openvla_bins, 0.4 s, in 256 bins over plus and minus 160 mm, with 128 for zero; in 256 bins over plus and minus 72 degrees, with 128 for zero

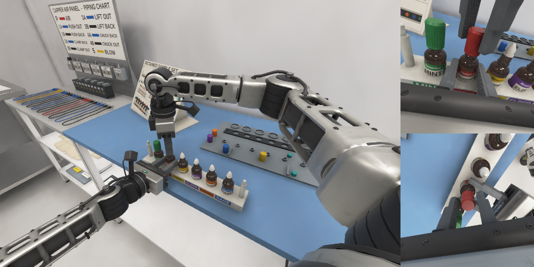R -100 46 517, 0 84 55, 18 54 -82, 33. L -102 94 543, 50 -32 81, 86 28 -42, 32. Base. Camera 421, 0 -84 -55

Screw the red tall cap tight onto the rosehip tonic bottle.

127 128 127 128 112 117 78 128 128 128 128 128 128 2 128 128 128
